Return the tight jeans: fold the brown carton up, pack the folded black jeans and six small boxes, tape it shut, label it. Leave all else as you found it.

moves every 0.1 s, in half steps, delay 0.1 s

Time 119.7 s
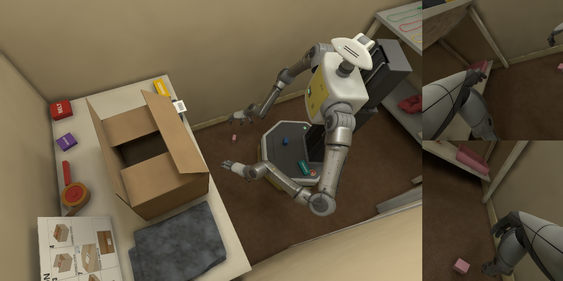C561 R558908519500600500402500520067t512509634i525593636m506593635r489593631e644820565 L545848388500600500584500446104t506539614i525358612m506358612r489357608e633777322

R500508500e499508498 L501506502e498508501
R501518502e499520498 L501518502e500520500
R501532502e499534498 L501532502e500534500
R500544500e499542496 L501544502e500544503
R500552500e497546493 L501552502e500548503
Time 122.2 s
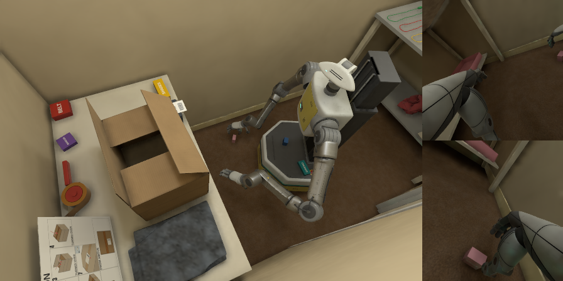C561 R559946518500600500402500520067t512509634i525593636m506593635r489593631e644854564 L545882388500600499584500446104t506539614i525358612m506358612r489357608e633811322

R504556492e490514462
R503550495e486510467
R502546499
R500544500
R498540501
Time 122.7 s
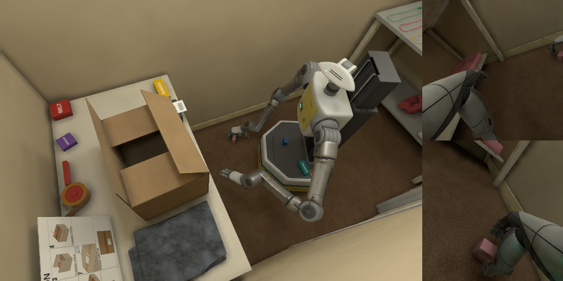C561 R559961517500600500402500520067t512509634i525593636m506593635r489593631e642858553 L545882388500600499584500446104t506539614i525358612m506358612r489357608e633811322

R498524501
R500508500
hold
hold
Rt501503500i500497500m500497500r500496500
Rt501505500i500495500m500495500r500495500
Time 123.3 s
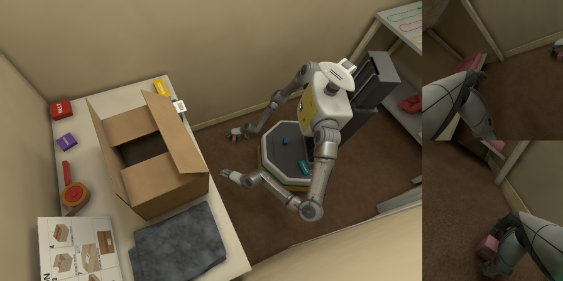C561 R559965517500600500402500520067t512510634i525593636m506593635r489593631e640859548 L545882388500600500584500446104t506539614i525358612m506358612r489357608e633811322

Rm500495500r500495500
Rt501504500i500495500m500495500r500495500
Rt501504500i500495500m500495500r500495500
Rt501504500i500495500m500495500r500495500
Rt501504500i500495500m500495500r500495500
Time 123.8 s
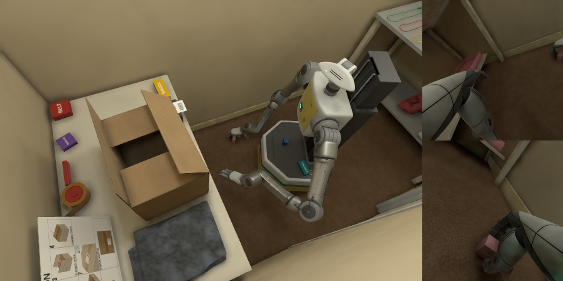C561 R559965517500600500402500520052t513516634i525585636m506585635r489584631e640859548 L545882388500600500584500446104t506539614i525358612m506358612r489357608e633811322

Rt501504500i500495500m500495500r500495500
Rt501504500i500495500m500495500r500495500
Rt501504500i500495500m500495500r500495500
Rt501504500i500495500m500495500r500495500
Rt501504500i500495500m500495500r500495500
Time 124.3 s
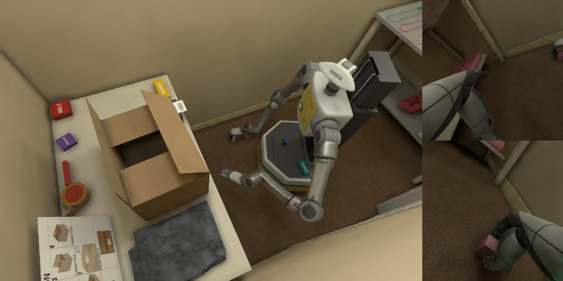C561 R559965517500600500402500520038t514522634i525577636m506577635r489577631e640859548 L545882388500600500584500446104t506539614i525358612m506358612r489357608e633811322

Rt501504500i500495500m500495500r500495500
Rt501504500i500495500m500495500r500495500
Rt501504500i500494500m500495500r500495500
Rt501504500i500494500m500495500r500495500
Rt500499500i500499500m500495500r500495500
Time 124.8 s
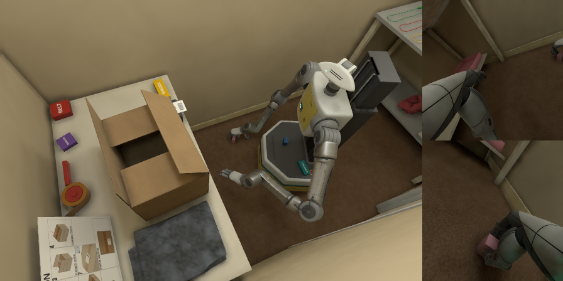C561 R559965517500600500402500520026t515527634i525569636m506570635r489569631e640859548 L545882388500600500584500446104t506539614i525358612m506358612r489357608e633811322

Rt500501500i500498500m500499500r500494500
Rt501509498i500495498m500499499r500499500
Rt502517496i499491497m500498498r500498499
Rt502520495i499490497m500496498r500497499
Rt502518495r500497499
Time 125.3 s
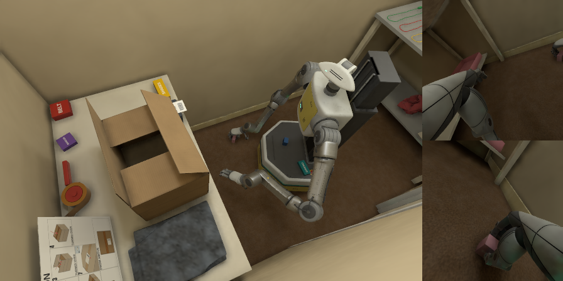C561 R559965517500600500402500520023t515528634i525567635m506568635r489566632e640859548 L545882388500600500584500446104t506539614i525358612m506358612r489357608e633811322

Rt502518496
Rt501517496m500496499
Rt501517496
Rt501517496
Rt501518495
R500484500t501518495
R500458500t501518495
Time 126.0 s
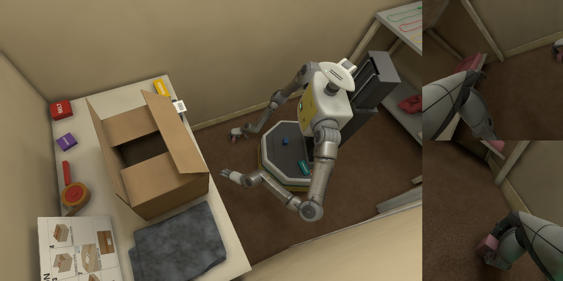C561 R559965517500600500402500520023t515528634i525567636m507567635r489566632e640859548 L545882388500600500584500446104t506539614i525358612m506358612r489357608e633811322

R500428500t501517495
R500406500t501517495e515480565
R500394500t501517495e509476568
R500390500t501517495e508476561
R500390500t501517496e504476553
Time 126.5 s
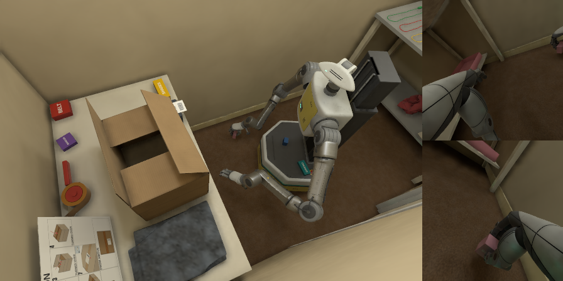C561 R559943517499600500402499520023t515528634i525567636m507567635r489566632e644855562 L545882388500600500584500446104t506539614i525358612m506358612r489357608e633811322

R500388500t501517496e499476547
R500412500t501517496e497480534
R500456500t501517496
R498488501t501517495
Rt501517495
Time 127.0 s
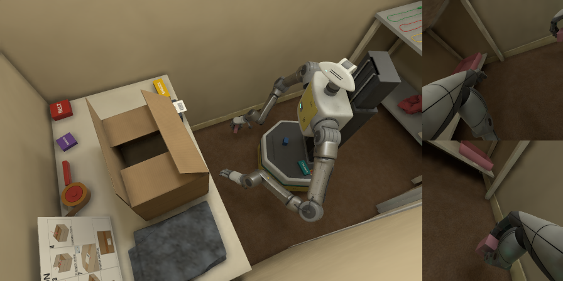C561 R559923517500600500402500520023t515528634i525567636m507567635r489566632e645850572 L545882388500600500584500446104t506539614i525358612m506358612r489357608e633811322

Rt501517495r500496499
Rt501517496
Rt501517496
R500496500t501517496 L500494500
R500490500t501518496e499492498 L500488500e500492500
R500482500t501518496e499482498 L500482500e500484500
R500476500t501518495e499476498 L501476502e500476500
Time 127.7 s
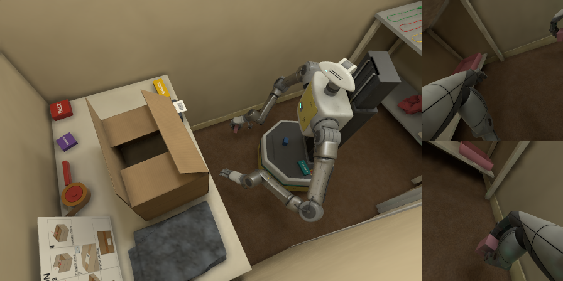C561 R559922517500600500402500520023t515528634i525567636m507567635r489566632e645849572 L545881388500600500584500446104t506539614i525358612m506358612r489357608e633810322

R501470502t501517495r500496498e499472498 L501470502e500472500
R501464502t501517495e500464500 L500462500e500466500
R501458502t501517495e499460498 L502456499e500460500
R500452500t501517496r500497499e498458501 L503452500e499456498
R502446499t501517496e498458501 L501448502e497452497
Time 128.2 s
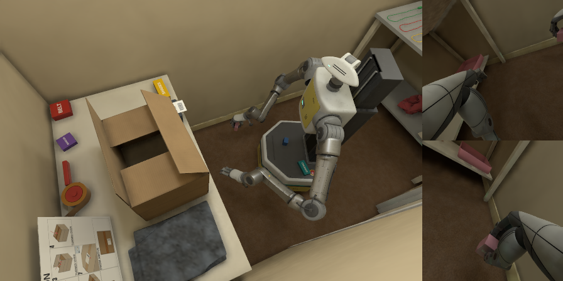C561 R559913517500600500402500520023t515528634i525567636m507567635r489566631e645841572 L545873388500600500584500446104t506539614i525358612m506358612r489357608e633801322

R500450500t501517496e498458501 L500450500e499454498
R500458500t501518496e499458498 L500456500e500458500
R500458500t501518495e499458498 L501456502e500460500
R500456500t501518495e499458498 L501456502e500458500
R501456502t501518495e500458500 L503456500e500458500
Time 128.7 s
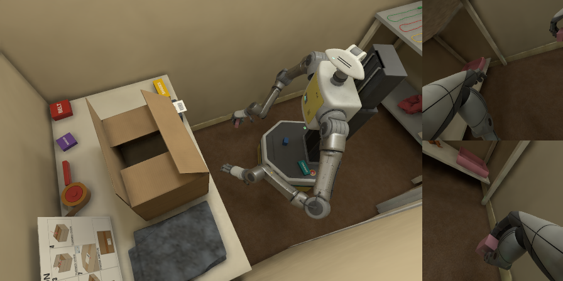C561 R559901517500600500402500520023t515528634i525567636m507567635r489566631e645829573 L545860388500600500584500446104t506539614i525358612m506358612r489357608e633789321

R503458500t501517495e500458500 L500456500e500458500
R501456502t501517495e497458500 L500454500e498458501
R500458500t501517495e497458500 L500458500e498458501
R500456500t501517496e499458498 L501456502e500458500
R500458500t501517496e499458498 L501456502e500458500
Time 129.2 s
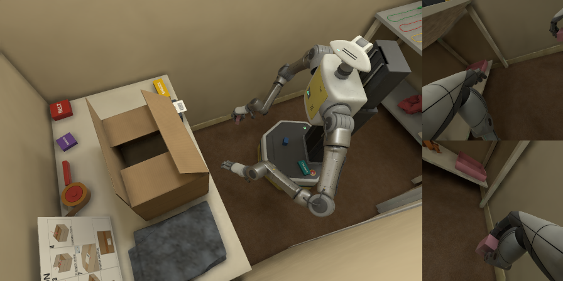C561 R559890517500600500402500520023t515528634i525567636m507567635r489566631e645818573 L545849388500600500584500446104t506539614i525358612m506358612r489357608e633778321

R501456502t501517496e499458498 L501454502e500458500
R500456500t501518496e499458498 L501456502e500458500
R500458500t501518496e499458498 L501458502e498458501
R502456499t501518495e497458500 L502456499e500456500
R503454500t501518495e498458501 L502454499e500458500
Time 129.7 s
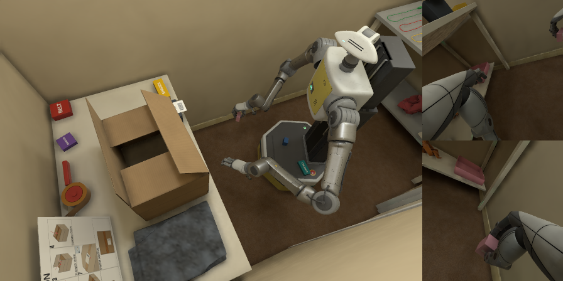C561 R559878517500600500402500520023t515528634i525567636m507567635r489566631e645806572 L545838389500600500584500446104t506539614i525358612m506358612r489357608e633767321

R501456502t501518495e500458500 L501456502e500460500
R501460502t501517495e499458498 L501458502e498460501
R500456500t501517495e497458500 L501454502e497456500
R500456500t501518495e497458500 L501456502e497458500
R501458502t501518496e499458498 L501458502e498460501
